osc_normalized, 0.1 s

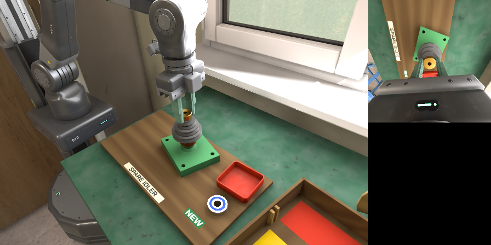R 647 60 146, 0 0 -100, 0 100 0, 32. Camera 983 -280 482, -57 56 -60, 75 66 -9

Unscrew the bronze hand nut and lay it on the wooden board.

[0.000, 0.000, 0.000, 0.000, 0.001, 0.316, 1.00]
